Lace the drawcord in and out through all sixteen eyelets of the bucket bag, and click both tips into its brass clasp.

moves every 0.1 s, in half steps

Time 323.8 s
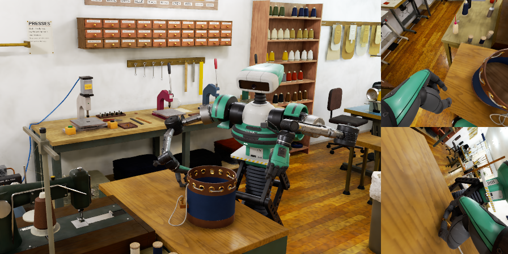C515 R498715754530594483560495580000t518535606i519555607m506543569r490540561l479539555e479647819 L584654647473588538513464592010t515470625i515435626m506457575r490460566l478461559e676621686

R500494500m500500497r500500497l500500498
R500482500m500500497l500500498
R500472500i501496499m500500497r500501497
R500468500t500502499i501498499m500501498r500501499l500501499
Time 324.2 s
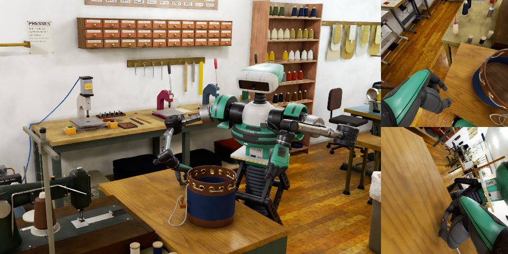C515 R498712754530594483560495580000t518535606i519555607m506543566r490540558l479539553e478646819 L583654647473588538513464592010t515470625i515435626m506457575r490460566l478461559e676621686

R500468500m500501500r500502500l500502500
R500468500i500498499m500500502r500501501l500501501
R510468493502506497500r500500502l500500502 L497504508506496502500
R529468479504516491500 L490510523516488502500
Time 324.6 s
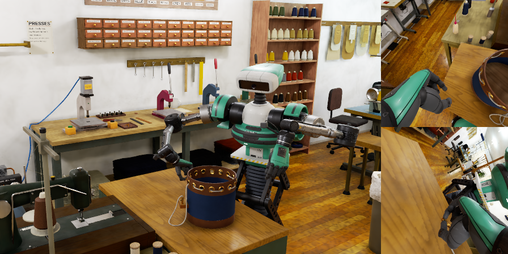C515 R498706754530594483561495579000t518535606i519555608m506544566r490542559l479541553e478644820 L583654647473588538513464592010t515470625i515435626m506457575r490460566l478461559e676621686

R549466462506528485500 L481516541529480505500
R564458448509540479500 L471518558540474507500
R574450443511548476500 L464520568544472508500
R575446441509550474500t500503499i500497499m500500501e500502493 L461522571545472507500
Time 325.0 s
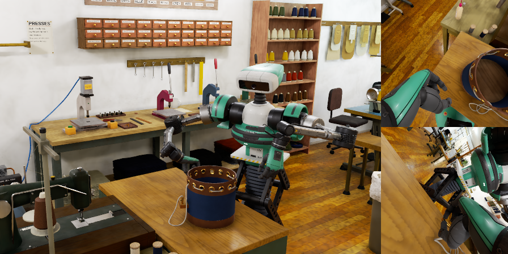C515 R512696744538590480578481559000t518535606i519555608m506544567r490541560l478540554e478646817 L577658659460574554499441580010t515470625i515435626m506457575r490460566l478461559e674623685

R575446441511548473500i501497498m500501500r499501499l500500499 L461522571547472508500
R573446440512548471500t500504498i501496498m500501499l500501499 L462522569548472506500
R573448437510546470500m500501498r500501498l500501498 L462522569549472505500
R568448436510546470500m500500497r500501498 L462522569549472502500
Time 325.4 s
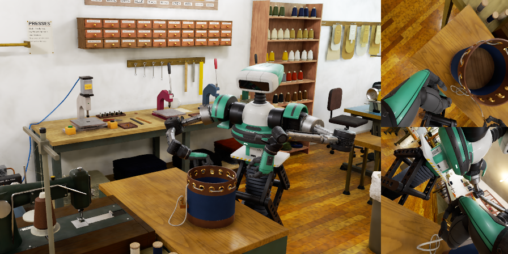C515 R528684731547584473588460527000t517535606i519555608m506545566r490542559l478541553e479648816 L568661675444551566488417554010t515470625i515435626m506457575r490460566l478461559e672626684

R568448436510544467500t500505498i500495498r500501497l500501498e503512492 L460520570549474502500e491512496
R568448436511542466500m500500498e503512490 L460520570549474502500
R566450437511542466500 L461518568547474501500
R563452437510540467500 L462520567547476501500
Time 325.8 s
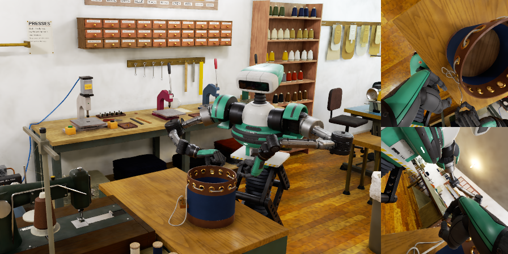C515 R542673717556575464579439497000t517535606i519555608m507545563r490543556l478542551e480651813 L559665690431526567481403518010t515470625i515435626m506457575r490460566l478461559e670629683

R550460450508532473500 L465516556537480501500
R534472468505522481500 L471512541524488501500
R516486485503512490500 L474508531512494501500
Rt501504498i501496497 L475506523
